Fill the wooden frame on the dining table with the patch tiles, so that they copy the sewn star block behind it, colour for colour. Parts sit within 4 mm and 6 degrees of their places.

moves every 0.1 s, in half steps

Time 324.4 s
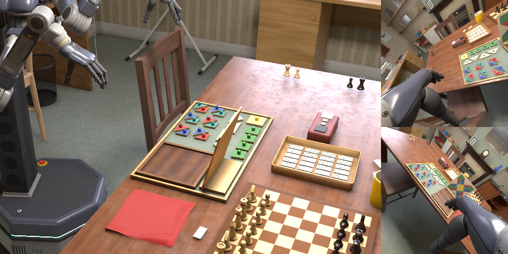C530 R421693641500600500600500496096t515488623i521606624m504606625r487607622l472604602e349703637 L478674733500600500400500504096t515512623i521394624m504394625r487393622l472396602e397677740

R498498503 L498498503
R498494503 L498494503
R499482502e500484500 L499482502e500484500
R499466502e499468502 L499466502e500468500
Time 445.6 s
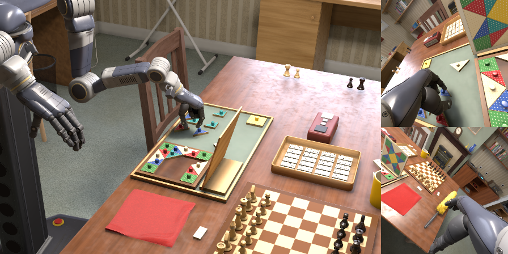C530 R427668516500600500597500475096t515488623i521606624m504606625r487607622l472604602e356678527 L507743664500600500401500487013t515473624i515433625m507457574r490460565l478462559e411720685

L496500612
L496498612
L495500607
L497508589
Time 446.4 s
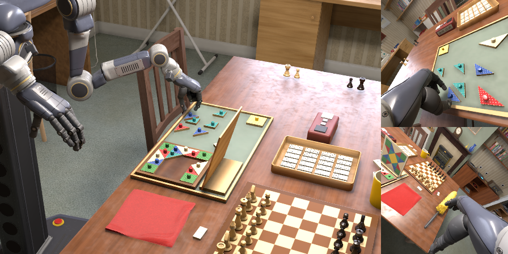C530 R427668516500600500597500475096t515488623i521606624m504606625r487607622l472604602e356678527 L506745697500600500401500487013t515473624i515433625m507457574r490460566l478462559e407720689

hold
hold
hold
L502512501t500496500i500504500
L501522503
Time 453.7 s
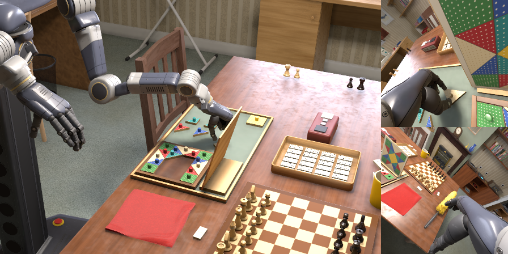C530 R427668516500600500597500475096t515488623i521606624m504606625r487607622l472604602e356678527 L531746646499600500403500475012t515472624i515433625m506457573r490460566l479461560e433711664

hold
hold
L499512502t500497500i500505500
L501522503
L501522503t500497500
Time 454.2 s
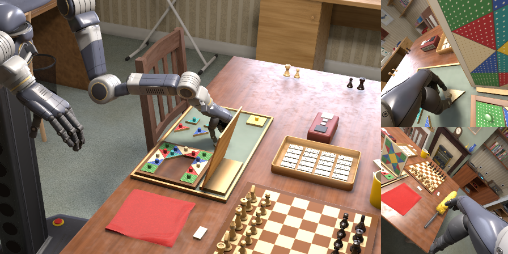C530 R427668516500600500597500475096t515488623i521606624m504606625r487607622l472604602e356678527 L532748646500600501403500475008t515470624i515436625m506457574r490460566l479461560e433711665

L501516503t500497500i500505500
L499508502i500505500
Lt500497500i501505500
Lt500497501i501506500
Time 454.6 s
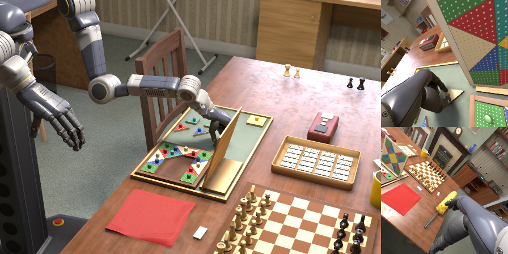C530 R427668516500600500597500475096t515488623i521606624m504606625r487607622l472604602e356678527 L532750646500600501403500475003t515468624i516442626m506457574r490460566l479461560e432711665

Lt500497500i500503500
Lt500498499i500504498
Lt501495498i501507497m500500497r500500497l500500498
L499498502l501500497
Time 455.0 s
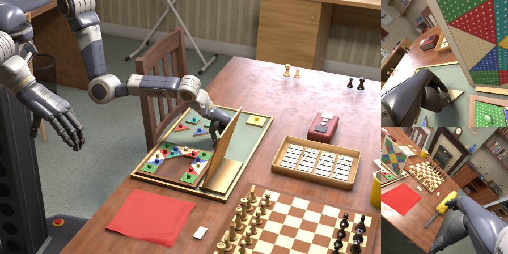C530 R427668516500600500597500475096t515488623i521606624m504606625r487607622l472604602e356678527 L532750646500600501403500475002t515467624i516444625m506457574r490460565l479461559e432711665

L499486502t501492498i501507498m500500497
L499472502m500500497r500500497l501499497
L495462497498510499500m500500497
L488462490500520500500m500500497r500500497l500500498
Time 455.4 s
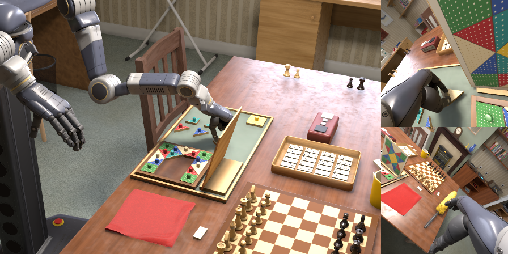C530 R427668516500600500597500475096t515488623i521606624m504606625r487607622l472604602e356678527 L531745646500600500403500477002t515467624i516444625m506457569r490460562l479460556e433711665

L477470480500528500500m500500497r500499498l500500498
L468480472500534500500
L463490466500536500500
L462496463500536500500m500499498r500499499l500499499
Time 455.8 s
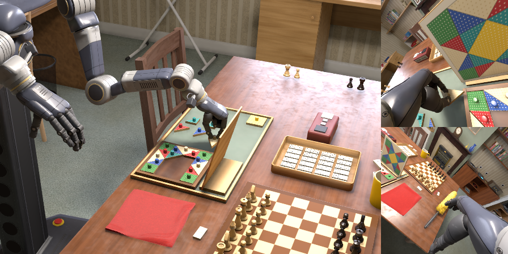C530 R427668516500600500597500475096t515488623i521606624m504606625r487607622l472604602e356678527 L526741641500600501400500498002t515467624i516444625m506456567r490459560l479460554e429713667

L462498463499536502500
L460500462499538502500
L460498462497536501500
L462498463498536499500
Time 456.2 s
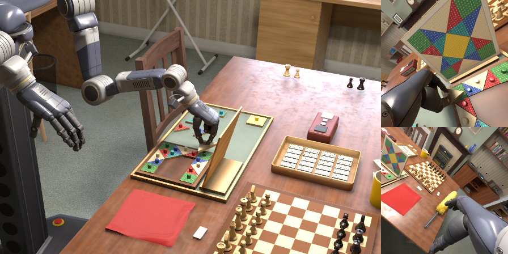C530 R427668516500600500597500475096t515488623i521606624m504606625r487607622l472604602e356678527 L518741632500600501403500526002t515467624i516444625m506455565r490459559l478459553e426715670

L462498463500536500500
L460500462499536502500
L460500462499536502500
L462500463500536500500
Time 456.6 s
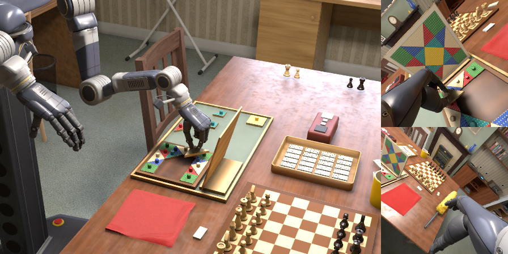C530 R427668516500600500597500475096t515488623i521606624m504606625r487607622l472604602e356678527 L509741622500600501416500554002t515467624i516444625m506455565r490459559l478459553e424716672

L462498463498536499500
L460498462497536501500
L460500462499536502500
L460500462499536502500
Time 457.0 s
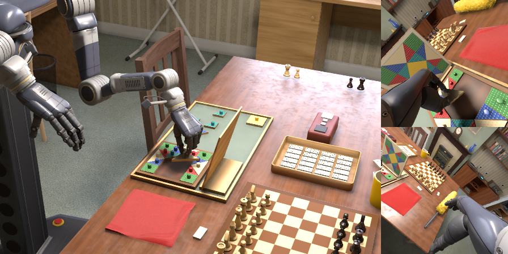C530 R427668516500600500597500475096t515488623i521606624m504606625r487607622l472604602e356678527 L500741613500600500434500575002t515467624i516444625m506455565r490459559l478459553e424716672

L462498463500536500500
L462498463500536500500
L464498464499536502500
L468500469497534501500
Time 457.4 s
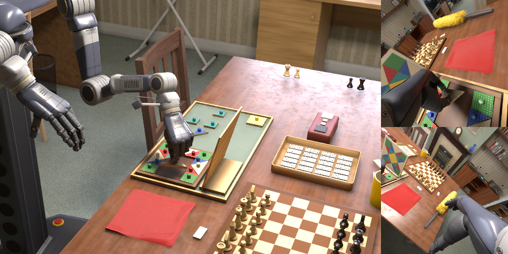C530 R427668516500600500597500475096t515488623i521606624m504606625r487607622l472604602e356678527 L492741604500600500457500590002t515467624i516444625m506455565r490459559l478459553e425715671

L475504479498530499500e504496486
L484510487500524500500
L492518495500514500500
L497522501
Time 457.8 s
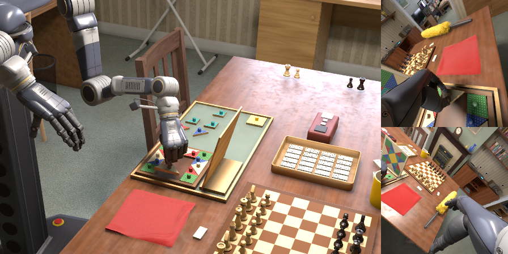C530 R427668516500600500597500475096t515488623i521606624m504606625r487607622l472604602e356678527 L489743601500600500474500596002t515467624i516444625m506455565r490459559l478459553e425715669

L498514503
hold
L499498502
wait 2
L500500500
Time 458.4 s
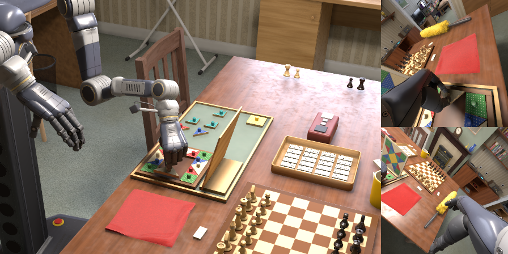C530 R427668516500600500597500475096t515488623i521606624m504606625r487607622l472604602e356678527 L489745601500600500474500597002t515467624i516444625m506455565r490459559l478459553e425715670

L500502500
L500504500
L499508502
L499510502
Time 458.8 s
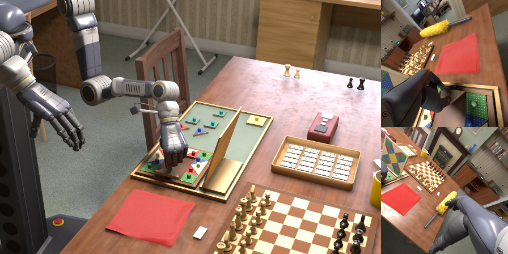C530 R427668516500600500597500475096t515488623i521606624m504606625r487607622l472604602e356678527 L489746600500600500474500597002t515467624i516444625m506455565r490459559l478459553e425715670

L499510502
L497508501
hold
hold
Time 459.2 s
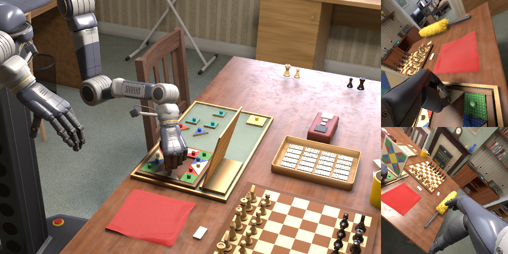C530 R427668516500600500597500475096t515488623i521606624m504606625r487607622l472604602e356678527 L489748600500600500474500597002t515467624i516444625m506455565r490459559l478459553e425715670

hold
L498500503t501496499i501504499
Lt500499500i500501500
Lt500501500i500499500
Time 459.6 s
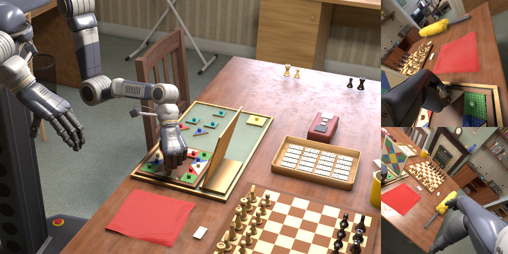C530 R427668516500600500597500475096t515488623i521606624m504606625r487607622l472604602e356678527 L488748600500600500474500597004t515468624i516443626m506455565r490459559l478459553e425715670

L499498502t500503500i500498500
Lt500504500i499496500
L501494503t500506500i499491500m500500501r500500501l500500501
L501480503t500504500m500500502r500501504l500501503
L499470504t500502500m500503505l500501504
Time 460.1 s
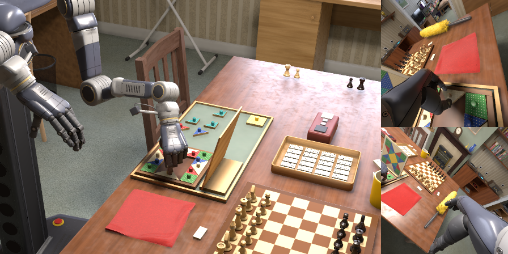C530 R427668516500600500597500475096t515488623i521606624m504606625r487607622l472604602e356678527 L489746600500600500474500597013t515473624i515435626m506455567r490459561l478460555e425715670

L505476515500498500500m500502505r500501504l501501504
L512486529500496500500m500501504l501501503
L523494553500494500500m500500502r500500502l500500502
L533498574500494500500m500500502r500500502l500500502
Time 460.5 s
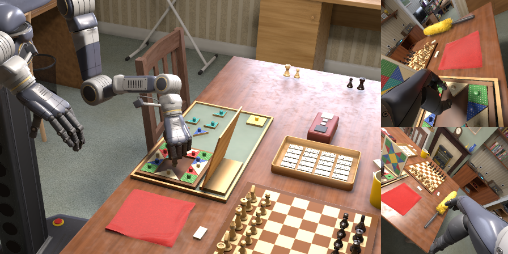C530 R427668516500600500597500475096t515488623i521606624m504606625r487607622l472604602e356678527 L493743609500600500471500596013t515473624i515433626m507458571r490460564l478461559e425716671

L538500587499494502500m500500502
L541500594500494500500
L542500597500494500500m500499502
L542500597500494500500
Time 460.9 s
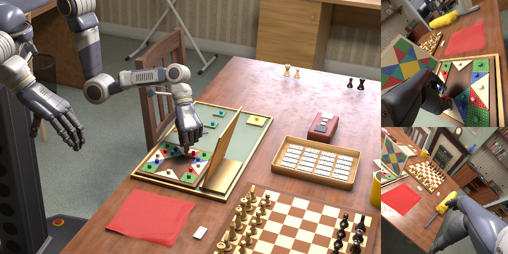C530 R427668516500600500597500475096t515488623i521606624m504606625r487607622l472604602e356678527 L502743629500600499466501594013t515473624i515433626m507457573r490460566l478461560e426716676

L543498595500494500500
L545498596500492500500
L543500595500492500500
L543500595502494501500e533488500
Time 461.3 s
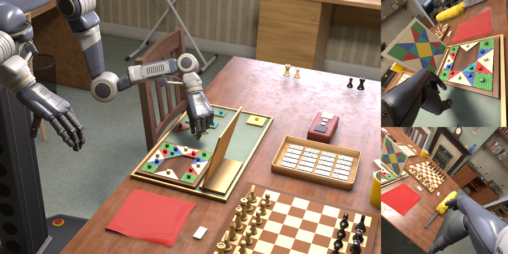C530 R427668516500600500597500475096t515488623i521606624m504606625r487607622l472604602e356678527 L511743650500600499461501592013t515473624i515433626m507457574r490460566l478461560e431716678

L543498595502494501500
L543498595500494500500
L542500597501494498500
L542500597501494498500
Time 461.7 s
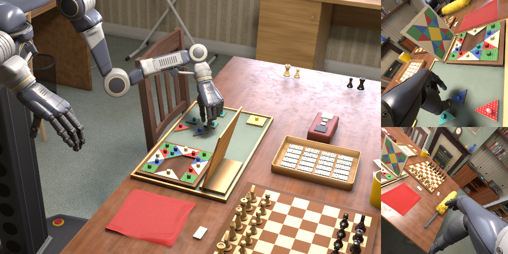C530 R427668516500600500597500475096t515488623i521606624m504606625r487607622l472604602e356678527 L520743668500600499458501591013t515473624i515433626m507457574r490460566l478461560e440712680

L542498597500492500500
L543498595500492500500
L543498595500494500500
L542500592503494499500
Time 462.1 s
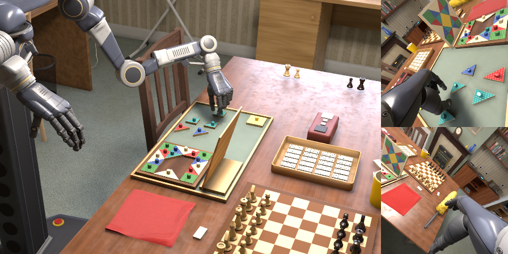C530 R427668516500600500597500475096t515488623i521606624m504606625r487607622l472604602e356678527 L530743692499600499453501588013t515473624i515433626m507457574r490460566l478461560e452706687

L533508577503494499500
L524514559501496498500
L512510532
L503502509500498500500
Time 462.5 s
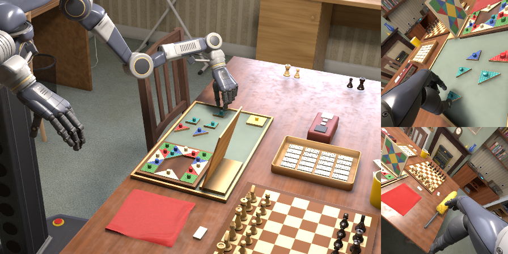C530 R427668517500600500597500475096t515488623i521606624m504606625r487607622l472604602e356678527 L535746702500600499451500587013t515473624i515433626m507457574r490460566l478461560e458702693

hold
hold
hold
hold
L498500499
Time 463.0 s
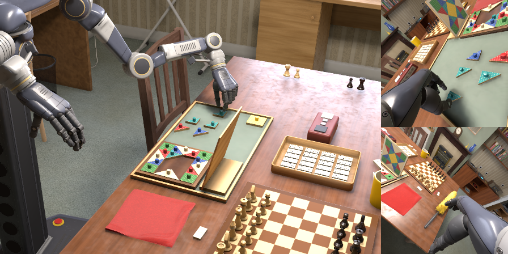C530 R427668516500600500597500475096t515488623i521606624m504606625r487607622l472604602e356678527 L535746702499600500450500587013t515473624i515433626m507457574r490460566l478461560e458702693

hold
hold
hold
L499510502t500495500i500506500
L501522503
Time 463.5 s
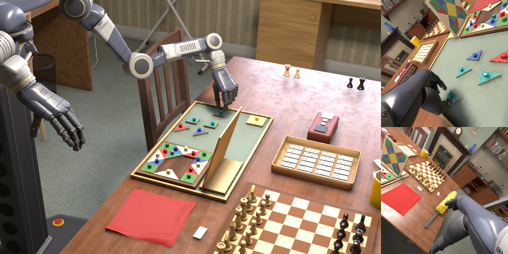C530 R427668516500600500597500475096t515488623i521606624m504606625r487607622l472604602e356678527 L535746701500600500450500587012t515473624i515434626m507457574r490460566l478461560e458702693

L501522503t500495500i500507500
L499514502t500496500i501507500
L499508502t500496500i501507500
Lt500496500i501507500
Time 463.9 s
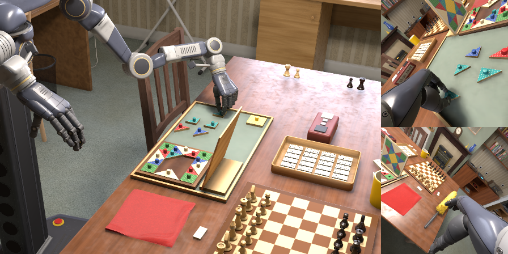C530 R427668516500600500597500475096t515488623i521606624m504606625r487607622l472604602e356678527 L535750702499600500450500587003t515467625i516442626m507457574r490460566l478461560e458702694

Lt500498500i500504499
Lt500494498i501508497m500500498r500500499l500500498
Li502508496m500500497r500500497l501500497
Lt501492497i501505497m500500497
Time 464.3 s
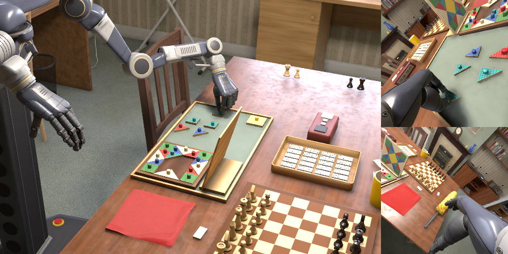C530 R427668516500600500597500475096t515488623i521606624m504606625r487607622l472604602e356678527 L535750702499600500450500587002t515469625i516446626m507457572r490460565l478461558e458702694

L497498501t501492498m500500497r500500497l501499497
L497484501m500500497r500500497
L498472499500498500500m500500497l500500498
L496464492501490498500t501495499i501505499m500500497r500499498l500500498
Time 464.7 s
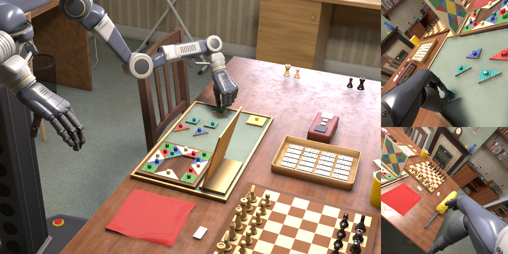C530 R427668516500600500597500475096t515488623i521606624m504606625r487607622l472604602e356678527 L535748702500600500450500586002t515467624i516444626m507457569r490460561l479460555e458702693

L489462481500480500500t501496499i501504499e482514469
L484470463500472500500
L479480448500466500500
L474490438500464500500
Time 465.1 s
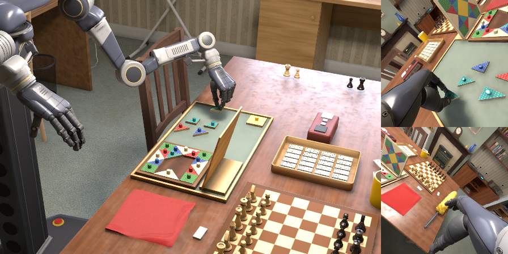C530 R427668516500600500597500475096t515488623i521606624m504606625r487607622l472604602e356678527 L533741695500600500436500577002t515467624i516443626m507457567r490459560l479460554e450707685

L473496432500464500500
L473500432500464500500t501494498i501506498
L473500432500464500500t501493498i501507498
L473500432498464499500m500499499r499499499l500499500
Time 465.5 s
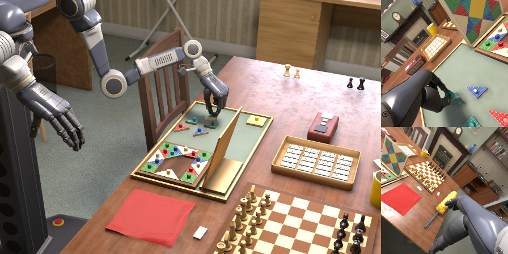C530 R427668516500600500597500475096t515488623i521606624m504606625r487607622l472604602e356678527 L527741678500600501415500553002t515467624i517444626m507457567r490459560l479460554e436714679

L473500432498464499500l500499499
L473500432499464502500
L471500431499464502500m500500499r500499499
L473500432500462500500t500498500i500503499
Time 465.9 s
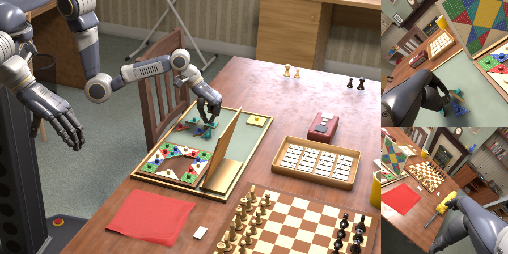C530 R427668516500600500597500475096t515488623i521606624m504606625r487607622l472604602e356678527 L521741663500600500404500529000t516462623i517449624m507456566r490458559l478459553e425717678

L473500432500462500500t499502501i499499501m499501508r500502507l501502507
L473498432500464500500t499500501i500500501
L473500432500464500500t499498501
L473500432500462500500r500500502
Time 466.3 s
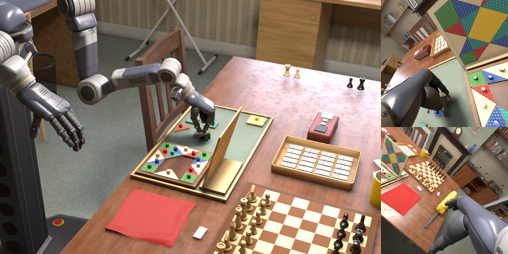C530 R427668516500600500597500475096t515488623i521606624m504606625r487607622l472604602e356678527 L515741648500600501400500501000t515462624i517448625m506457573r490460565l479461560e421717675

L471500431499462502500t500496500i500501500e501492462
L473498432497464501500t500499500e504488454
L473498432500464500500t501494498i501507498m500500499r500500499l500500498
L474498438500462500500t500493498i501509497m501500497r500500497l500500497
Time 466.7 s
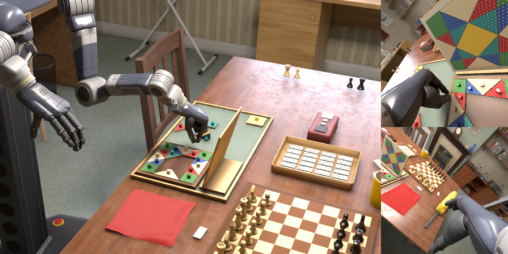C530 R427668516500600500597500475096t515488623i521606624m504606625r487607622l472604602e356678527 L509741632500600501404500473000t515461625i517448626m506457574r490460566l479461560e422715667

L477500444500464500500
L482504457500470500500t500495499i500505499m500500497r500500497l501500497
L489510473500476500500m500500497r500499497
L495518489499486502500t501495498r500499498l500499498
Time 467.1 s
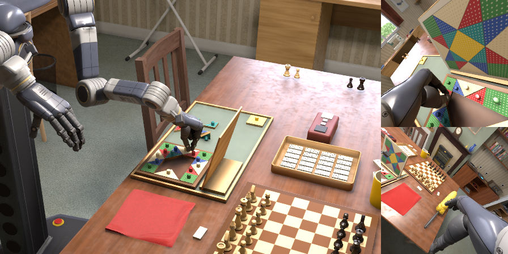C530 R427668516500600500597500475096t515488623i521606624m504606625r487607622l472604602e356678527 L506741622500600501412501453000t515461625i517450625m506457570r490460562l479461556e424711658

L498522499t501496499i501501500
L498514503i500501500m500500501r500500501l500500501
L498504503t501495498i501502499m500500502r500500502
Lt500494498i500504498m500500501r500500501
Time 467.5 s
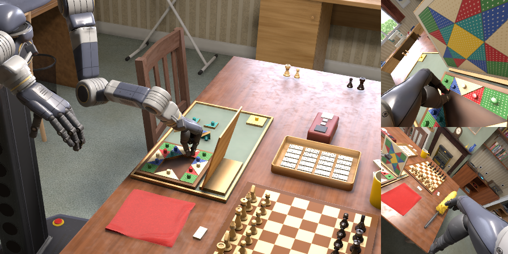C530 R427668516500600500597500475096t515488623i521606624m504606625r487607622l472604602e356678527 L506745622499600500414500450000t515460625i517448626m506457570r490460562l479461556e424711658

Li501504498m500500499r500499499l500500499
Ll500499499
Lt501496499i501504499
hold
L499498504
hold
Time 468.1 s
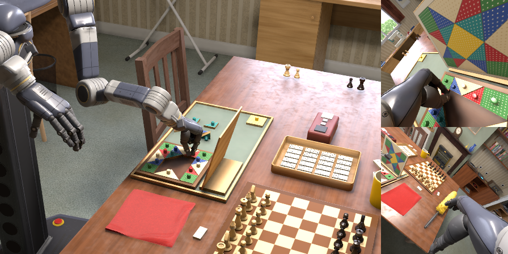C530 R427668516500600500597500475096t515488623i521606624m504606625r487607622l472604602e356678527 L506745622499600500414500450000t515459624i517448626m506457569r490459561l478460555e424711658

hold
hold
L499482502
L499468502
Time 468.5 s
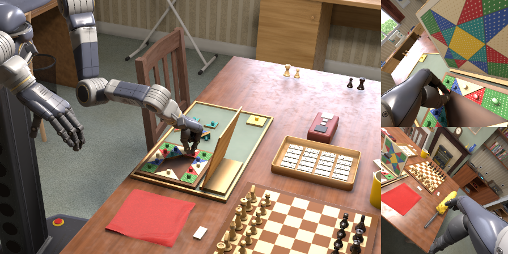C530 R427668516500600500597500475096t515488623i521606624m504606625r487607622l472604602e356678527 L506744622499600500414500450000t515459624i517448626m506457569r490459561l478460555e424711658

L502476508501508498500
L507492519500518500500
L513500535500526500500
L520498546498532499500i501504499
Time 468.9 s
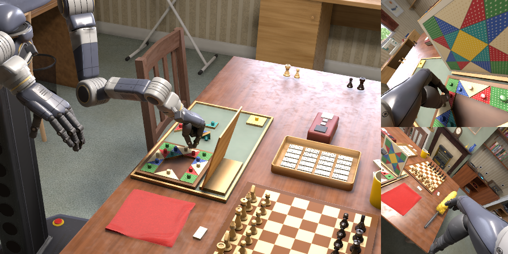C530 R427668516500600500597500475096t515488623i521606624m504606625r487607622l472604602e356678527 L508741627500600501407500463000t515459624i517448626m506457569r490459561l478460555e423712662

L524498554498534499500
L527498558498534499500t500497498
L525500560500534500500
L524500559500534500500
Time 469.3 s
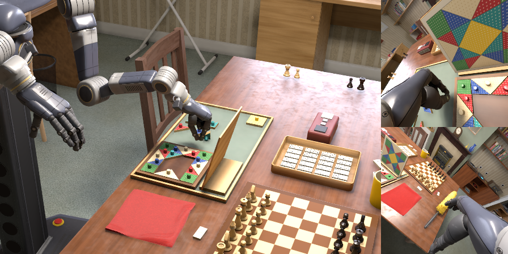C530 R427668516500600500597500475096t515488623i521606624m504606625r487607622l472604602e356678527 L514741639500600500401500489000t515460624i518449626m506457569r490459561l478460555e422716670

L525498560498534499500
L525498557498532499500
L521498548501528498500
L515500536501522498500
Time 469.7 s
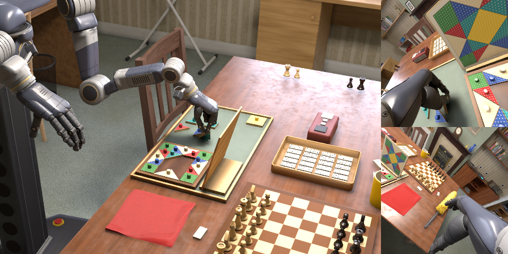C530 R427668516500600500597500475096t515488623i521606624m504606625r487607622l472604602e356678527 L519740650500600500401500511000t515460623i518449626m506457569r490459561l478460555e423717674

L506500520498512499500
Li500503499
L499498502500500500500
hold
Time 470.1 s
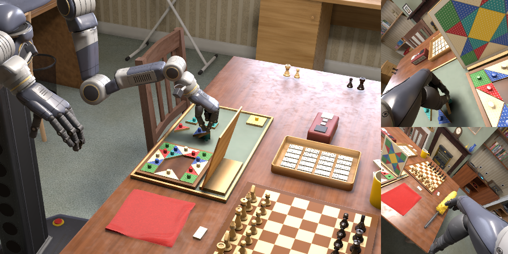C530 R427668516500600500597500475096t515488623i521606624m504606625r487607622l472604602e356678527 L519740651500600500401500515000t515460623i517449626m506457569r490459561l478460555e423717675

L499504502
L499524504
L501542506
L502540504
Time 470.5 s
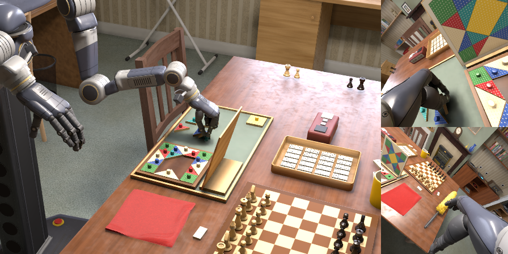C530 R427668516500600500597500475096t515488623i521606624m504606625r487607622l472604602e356678527 L520746652500600500401500515000t515460623i517449626m506457569r490459561l478460555e422717676

L499526504
L500512514
L502502523
L502494525
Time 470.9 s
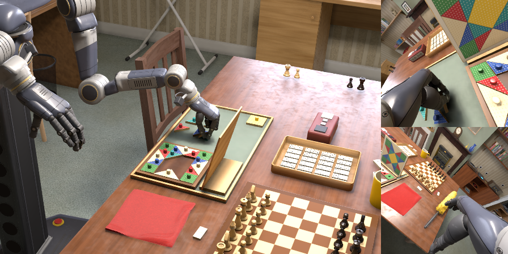C530 R427668516500600500597500475096t515488623i521606624m504606625r487607622l472604602e356678527 L520749655500600500401500515000t515460623i517449626m506457569r490459561l478460555e421718677

L502490525
L502490525
L504490524
L502494525
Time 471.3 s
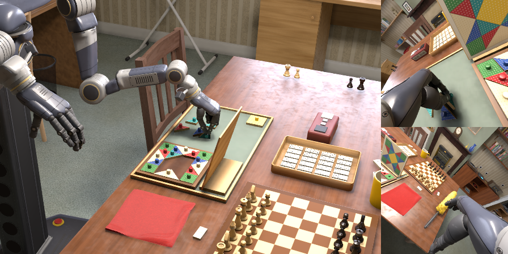C530 R427668516500600500597500475096t515488623i521606624m504606625r487607622l472604602e356678527 L521747659500600500401500515000t515460623i517449626m506457569r490459561l478460555e422718678

L502496525
L502500525
L502500525
L502488518
